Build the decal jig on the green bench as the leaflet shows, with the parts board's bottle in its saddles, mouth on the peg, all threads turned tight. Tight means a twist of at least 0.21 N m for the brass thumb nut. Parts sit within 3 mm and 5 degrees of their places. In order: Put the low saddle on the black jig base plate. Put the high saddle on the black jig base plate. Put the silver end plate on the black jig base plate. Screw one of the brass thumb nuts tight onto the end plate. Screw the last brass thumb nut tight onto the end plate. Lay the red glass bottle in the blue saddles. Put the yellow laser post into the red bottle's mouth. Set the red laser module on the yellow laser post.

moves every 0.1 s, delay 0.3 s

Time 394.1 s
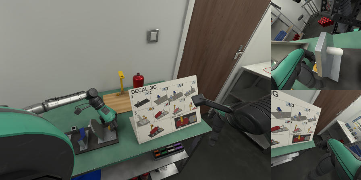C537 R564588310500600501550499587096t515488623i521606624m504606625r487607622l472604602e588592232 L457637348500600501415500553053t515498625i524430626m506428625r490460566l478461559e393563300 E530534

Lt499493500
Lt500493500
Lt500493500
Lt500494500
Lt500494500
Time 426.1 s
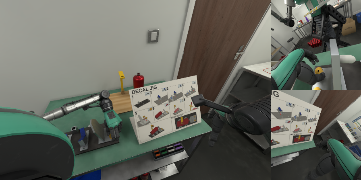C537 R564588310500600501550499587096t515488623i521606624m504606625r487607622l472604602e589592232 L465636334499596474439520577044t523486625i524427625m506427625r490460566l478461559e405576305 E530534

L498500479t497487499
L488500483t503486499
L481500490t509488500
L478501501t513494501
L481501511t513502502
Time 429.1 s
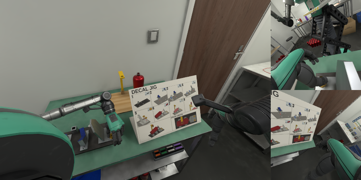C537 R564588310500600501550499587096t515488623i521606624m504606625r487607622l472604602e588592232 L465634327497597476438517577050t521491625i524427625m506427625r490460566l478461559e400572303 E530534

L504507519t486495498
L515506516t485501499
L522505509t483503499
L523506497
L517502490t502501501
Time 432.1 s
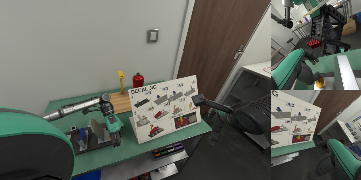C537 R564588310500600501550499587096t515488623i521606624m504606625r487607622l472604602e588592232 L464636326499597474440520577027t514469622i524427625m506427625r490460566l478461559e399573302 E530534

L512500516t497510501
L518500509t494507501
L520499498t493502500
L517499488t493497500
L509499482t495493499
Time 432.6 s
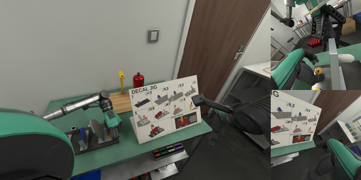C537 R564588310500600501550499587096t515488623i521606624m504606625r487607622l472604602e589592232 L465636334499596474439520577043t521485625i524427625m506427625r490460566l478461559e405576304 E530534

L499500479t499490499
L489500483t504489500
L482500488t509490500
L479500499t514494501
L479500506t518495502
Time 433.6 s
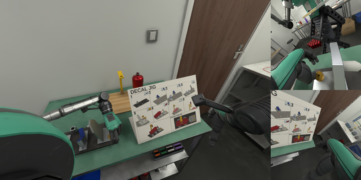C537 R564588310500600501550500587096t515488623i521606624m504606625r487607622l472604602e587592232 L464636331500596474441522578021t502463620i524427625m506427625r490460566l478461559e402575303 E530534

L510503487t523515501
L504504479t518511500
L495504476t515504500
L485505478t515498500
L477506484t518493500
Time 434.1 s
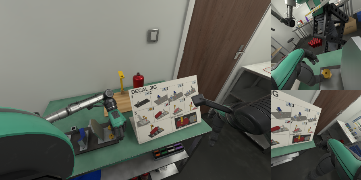C537 R564588310500600500550500587096t515488623i521606624m504606625r487607622l472604602e588592231 L470635331500597475440520578046t518488624i524427625m506427625r490460566l478461559e405577304 E530534

L473507494t524492500
L474507502t530493500
L480506509t535496501
L488505512t536501501
L498505510
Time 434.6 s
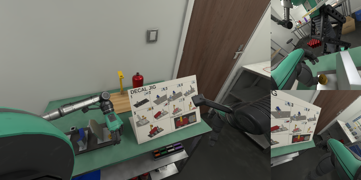C537 R563588310500600501550500587096t515488623i521606624m504606625r487607622l472604602e587592231 L464635329501597476442520579034t500476622i524427625m506427625r490460566l478461559e399574302 E530534

L507506502t529503500
L515506495t512503499
L517501490t504502500
L511501483t499500500e494496496
L502501480t493496501
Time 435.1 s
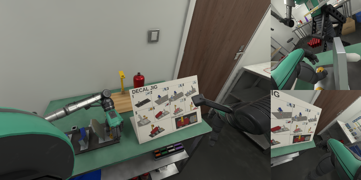C537 R564587310500600501550499587096t515488623i521606624m504606625r487607622l472604602e589592232 L467636334499597474440520577039t539481623i524427625m506427625r490460566l478461559e406577305 E530534

L491501483t484495502
L484500490t488497502
L479499501t487499501
L480500510t487500500
L488500519t488500500
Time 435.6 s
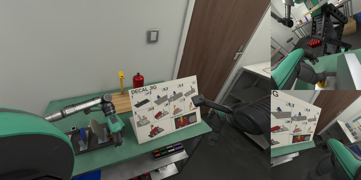C537 R564588310500600501550499587096t515488623i521606624m504606625r487607622l472604602e588592232 L466637326499597474440520577038t530480624i524427625m506427625r490460566l478461559e400574302 E530534

L496500524501499500500
L501500517505496501500
L501501506510493501500
L499502499512492501500t499500500
L499502499513491501500
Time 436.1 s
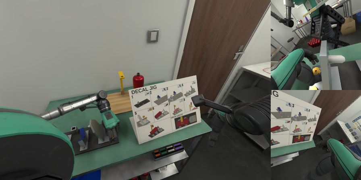C537 R564588310500600501550500587096t515488623i521606624m504606625r487607622l472604602e588592231 L461637334500597476438519576038t516479624i524427625m506427625r490460566l478461559e401574303 E530534

L500502500513491501500
L501501500512492500500
L501501500508495500500
hold
hold
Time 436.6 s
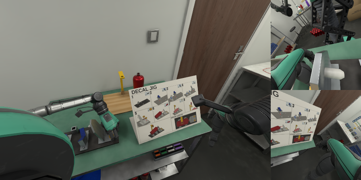C537 R564588310500600501550499587096t515488623i521606624m504606625r487607622l472604602e588592232 L461638335500600498427501568038t515479624i524427625m507427625r490460566l478461559e392563299 E530534

hold
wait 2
Lt500495500i500505500m500504500
L500500499500501500500
L501499499500512500500i500505500m500505500
L501499500500523500500t500496500i500505500m500505500
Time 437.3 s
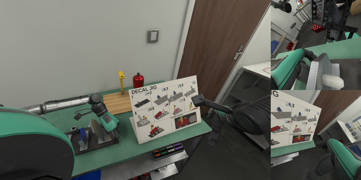C537 R564588310500600501550499587096t515488623i521606624m504606625r487607622l472604602e588592232 L461638335500600501426499567035t515478624i524428625m506428625r490460566l478461559e391561299 E530534

L502499501500530500500t500496500i500505500m500499500
L501500501500531500500t500496500i500501500m500498500
L500500501500531500500t500496500i500499500
L500500500500531501500t500496499i499504499m500503499
L501500500500531501500t501487496i499511497m500508498r500499498l501499498
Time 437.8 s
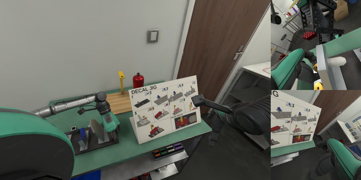C537 R564588310500600501550499587096t515488623i521606624m504606625r487607622l472604602e588592232 L461638335501600501455500589025t515472624i524433626m506431625r490460566l478461559e397570302 E530534

L502499500500528501500t502477492i498516496m499513496r500500497
L501499500500518500500t502475490i498515495m499512495l501500497
Lt501474490i498516495m499512495r500500497l500500498
L500499500500501500500r500500497l500500498
Lt500482494i498512497m500508498r500500497l500500498
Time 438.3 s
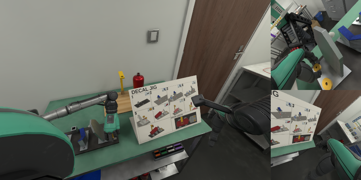C537 R564588310500600501550499587096t515488623i521606624m504606625r487607622l472604602e588592232 L461638335500600501502499600019t517469624i524435626m506434625r491460563l479461557e406575306 E530534

Lt500487496i498508498m501506498
Lt500495499i499503499m500502499r500500501l500500501
L500499500500498500500t501500500i500500499m500500499
L500499500500484500500t500501500i500499500m499499500
L500499500500469500500t500501500i500499500m500499500
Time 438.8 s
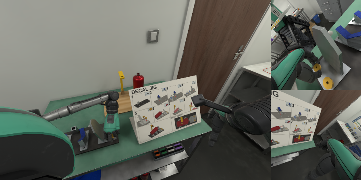C537 R564588310500600501550499587096t515488623i521606624m504606625r487607622l472604602e588592232 L461638335500600500503500600021t516470624i524435626m506433625r491460560l479461555e406575307 E530534

L500499500500460500500t500502500i500498500m500498500
L500499500500459500500t500506500i500494500m500495500r500500501l500500501
L500500500500459500500t500506500i499494499m500494500r500500502l500500502e474473487
L500500500500461500500t499505500i499497500m501497500
L499500499500475499500m501501500r500500502l500500502
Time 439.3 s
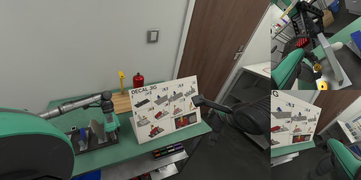C537 R564588310500600501550499587096t515488623i521606624m504606625r487607622l472604602e589592232 L461638335500600500454499589028t516473624i525431626m505430625r491460562l479461556e398570302 E530534

L498500499500490499500r499500502
hold
Lr500500501l500500501
Lr500500501
hold
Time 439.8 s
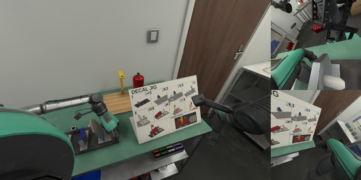C537 R564588310500600501550499587096t515488623i521606624m504606625r487607622l472604602e588592232 L461637335500600500425500566035t515478624i524428626m506428625r490460565l478461559e391560299 E530534

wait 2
Lt500495500i500506500m500504501l501500500
hold
Lt500495500i500506500m500505500
Lt500496500i500501500m500501500
Lt500496500m500500499
Lt500496500
Lt500496500
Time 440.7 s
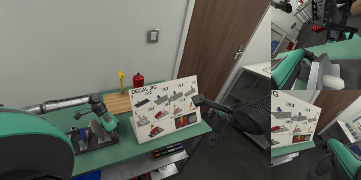C537 R564588310500600501550499587096t515488623i521606624m504606625r487607622l472604602e588592232 L461638335500600500425500567026t515473624i524433626m506432626r490460566l479461560e391560299 E530534

Lt500495499i499506499m500504499
Lt501485495i498511497m499510497r500500497l500500498
Lt502476490i498516495m499514495
L500500500500506500500t502474489i498516495m499514495r500500497l501500497
L500500500500518500500i498516495r500500497
L501500500500527500500r500500497l501500498
L501499500500531500500r500500497l500500498
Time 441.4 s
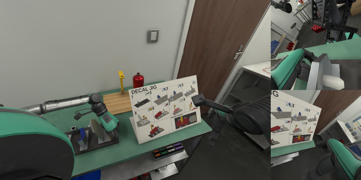C537 R564588310500600501550499587096t515488623i521606624m504606625r487607622l472604602e588592232 L461638335500600500426500567020t516468624i524434626m505433625r490460564l479461558e391561299 E530534

L501499500500531500500r500500497l500500498
L501499500500531500500
L501499500500531500500r500499498l500499498
L501499500501531500500
L501499500501524501500
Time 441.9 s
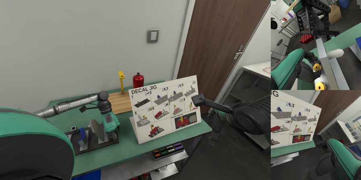C537 R564588310500600501550499587096t515488623i521606624m504606625r487607622l472604602e588592232 L461638335501600500465500594019t515468624i524435625m505434625r490460559l479460554e400572303 E530534

L501499500500513501500r500499498l500499498
hold
hold
Lt502480493i498512497m501509497r500499500
L500498500500497500500t500493498i499504499m500503499e496492503
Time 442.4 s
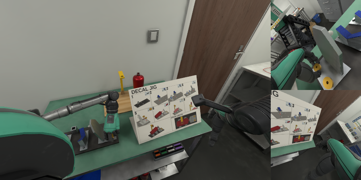C537 R564588310500600501550499587096t515488623i521606624m504606625r487607622l472604602e588592232 L461638335500600500503500600019t515468624i524435625m505434625r490459557l478459552e406575307 E530534

L500498500500483500500t500501500i500499500m499500500r500500501l500500501e489485500
L500499500501469500500t500501500i500499500m499499500
L500499499500461500500t500502500i500499500m500498500r500501500
L499500499500459499500t500502500i500498500m500498500
L500500500500458499500t501507500i500495500m500495500r500501501l500501501
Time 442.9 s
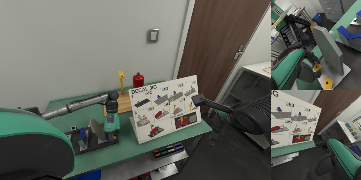C537 R564588310500600501550500587096t515488623i521606624m504606625r487607622l472604602e588591232 L461638335500600500488500599022t515470624i525433626m505433625r491458557l478459551e402571306 E530534

L499500500500461500500t501507500i499496500m501496500r500500504l500500503
L499500500500475500500t500505500m501498500r500501504l501502505
L498500499m501500500r500500506l500501503
L499500499500498499500l500500502
Lr499499503l500500502
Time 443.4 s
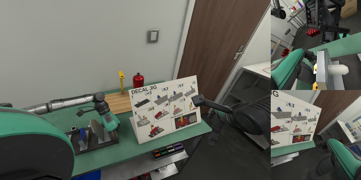C537 R564588310500600501550500587096t515488623i521606624m504606625r487607622l472604602e588592232 L461638335499600500428499569035t515477624i524428626m505428625r491459559l478459554e392558301 E530534

Lr499500502
hold
Lt500498500i500505499m500503500l501501502
L500500500t500496500i500507499m500505500r500500501
Lt500496500i500506500m500505500
Lt500496500i500499500m500505500
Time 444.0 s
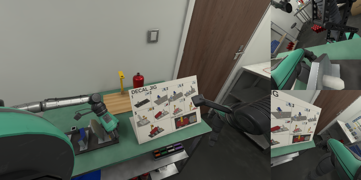C537 R564588310500600501550499587096t515488623i521606624m504606625r487607622l472604602e588592232 L461638335500600500425500566035t515478624i524428626m506428625r490460565l478461558e391557301 E530534

Lt500497500i500499500m501500500
Lt500496501
Lt500496500
Lt500495500m500501500
Lt500499500i500501500
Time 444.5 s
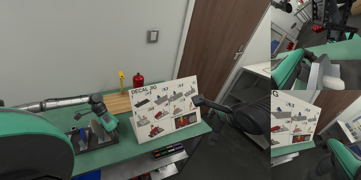C537 R564588310500600501550499587096t515488623i521606624m504606625r487607622l472604602e588592232 L461638335500600500425500566026t515473624i524432625m506432626r490460566l479461560e391557301 E530534

Lt501489497i499506499m499506498r500500498l500499499
Lt502479493i498512497m499511496r500500497l500500497
Lt503472488i498515495m499514494l501500497
L500500500500502500500t503473489r500500497l501499497
L500500500500512500500t503473489m500514495r500500497
L501499500500523500500i498514496r500500497l500500498
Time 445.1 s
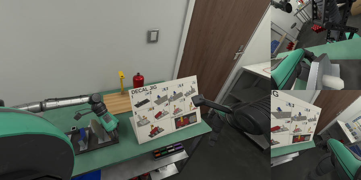C537 R564588310500600501550499587096t515488623i521606624m504606625r487607622l472604602e588592232 L461638335500600500425500566020t515468624i524433625m506433625r490460564l479461557e391557301 E530534

L501499500500530500500r500500497l500500498
L501499500500531500500
L500499499500531500500r500499497l500499498
L501499499500531501500
L501499499500531501500
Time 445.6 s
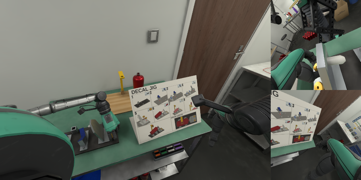C537 R564588310500600501550500587096t515488623i521606624m504606625r487607622l472604602e588592232 L461638335501600500455500589019t516468624i524434625m506434625r490460560l479460554e397567303 E530534

L501499500500529500500t501473489r500499498l500499498
L500499500500519500500
hold
Lr500498499
hold
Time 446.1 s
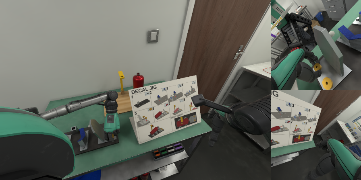C537 R564588310500600501550499587096t515488623i521606624m504606625r487607622l472604602e588592232 L461638335501600500502500600019t516468624i524434625m506434625r490459556l478459551e405574307 E530534

Lt501479493i498510497m500510496r500499500
Lt500493498i499504499m500504499r500501500
L500500499t500501500i500499500m500499500
Lt500501500i500499500m500499500r500501500
Lt500501500i500498500m500498500
Lt500501500i500498500m500498500
Lt500507500i500495500m500494500r500501502l500501501
Lt499510500i500495500r500501504l500501503
Lt499507500i500498500m500497500l501502506
Lr500501506
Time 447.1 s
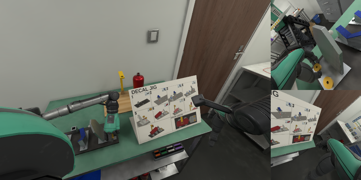C537 R564588310500600501550499587096t515488623i521606624m504606625r487607622l472604602e588592232 L462638335500600500503500600026t516472625i524431625m506431626r490458556l478458551e406574307 E530534

L500500500500499500500l500500502
L500499500498494501500r500500504l500500502
L500498501496488502500r500500502
L500498501494485502500r500500502
L500498501494484502500l500500502
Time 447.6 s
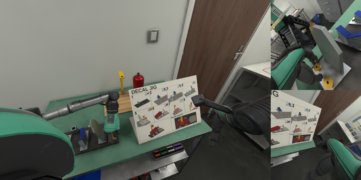C537 R564588310500600501550499587096t515488623i521606624m504606625r487607622l472604602e588592232 L462638335500600500502500600038t515480625i524428625m506427626r491460563l478460556e406574307 E530534

L500498500494484502500
L500498500494484503500
L500498501494484503500
L500499501494484502500
L500499501494484502500
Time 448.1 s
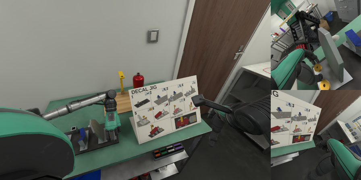C537 R564588310500600501550499587096t515488623i521606624m504606625r487607622l472604602e588592232 L461637335498599490475510596038t515480625i524428625m506427626r491460566l478461559e406574307 E530534

L499499500494485502500
L499498500494485502500
L502498500495485502500
L512499500496490502500
L521500498
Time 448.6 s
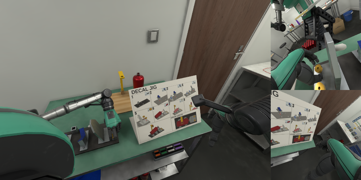C537 R564588310500600501550499587096t515488623i521606624m504606625r487607622l472604602e588592232 L461636335498598478449518584038t515480625i524428625m506427626r491460566l478461559e404575305 E530534

L522500491500500500500
L516500483t500498500
L505500479
L495499479t503496499
L486500484t505496500
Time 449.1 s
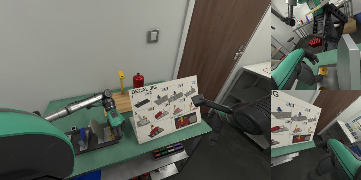C537 R564588310500600501550500587096t515488623i521606624m504606625r487607622l472604602e588592231 L469636333499596474439520577040t513482625i524428625m506427626r491460566l478461559e406577305 E530534

L480500491t509497500
L478501502t510502501
L482501512t507506501
L492501519t503507501
L503500520t499507501
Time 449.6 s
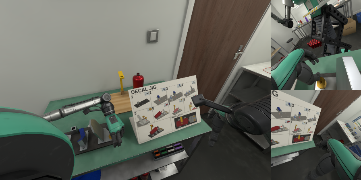C537 R564588310500600501550499587096t515488623i521606624m504606625r487607622l472604602e588592232 L465636326499597474440520577030t515472623i524428625m506427626r491460566l478461559e399572302 E530534

L513500514t497505501
L519500507t495503500
L519500496t494499500
L516500487t495495499
L507500481t497492499
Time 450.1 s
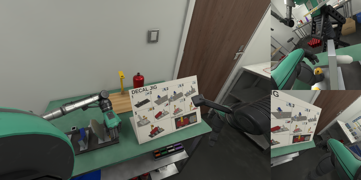C537 R564588310500600501550499587096t515488623i521606624m504606625r487607622l472604602e589592232 L464636334499596473439521577043t521485625i524428625m506427626r491460566l478461559e405576305 E530534

L498500479t501489499
L487499483t504490500
L481500490t508494500
L479500499t514495501
L480500507t518497502
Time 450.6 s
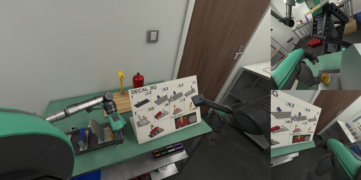C537 R564588310500600501550500587096t515488623i521606624m504606625r487607622l472604602e588592231 L469636328499597474440520577039t506481623i524428625m506427626r491460566l478461559e402575302 E530534

L485500514t524502503
L492499517t527508504
L501499514t528515505
L507500508t525520505
L509502497t526521503
